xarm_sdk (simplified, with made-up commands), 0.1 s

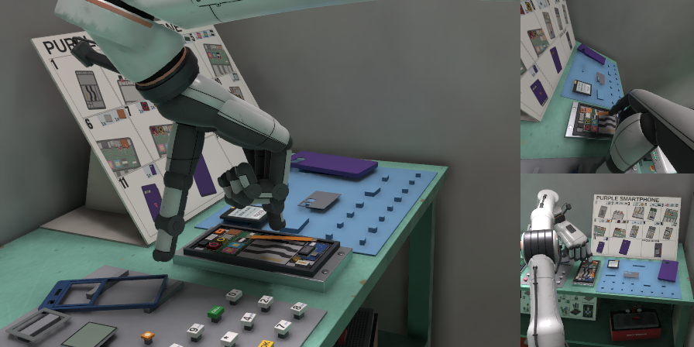R 647 87 820, 2 5 -100, -41 -91 -6, 96, tips 21 -16 175, 22 141 178, 9 61 106, -14 57 94, -30 56 85. Base. Camera 281 654 1098, 47 -83 -30, -88 -47 -5
arm.set_servo_cartesian([647.0, 87.2, 820.1, -176.8, 0.0, -24.0])
arm.set_gripper_position(597)
arm.move_thumb(21.3, -15.8, 175.2)
arm.move_index(21.7, 141.2, 178.0)
arm.move_middle(8.5, 61.5, 105.8)
arm.move_ring(-13.9, 57.1, 93.8)
arm.move_little(-30.5, 55.6, 84.8)
base.move(0.0, 0.0, 0.0)

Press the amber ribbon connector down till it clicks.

arm.set_servo_cartesian([643.6, 88.0, 823.1, -176.9, 0.2, -24.1])
arm.set_gripper_position(609)
arm.move_thumb(21.3, -15.9, 175.2)
arm.move_index(21.0, 147.9, 176.8)
arm.move_middle(8.6, 61.9, 105.7)
arm.move_ring(-14.7, 57.2, 93.7)
arm.move_little(-30.2, 55.6, 85.1)
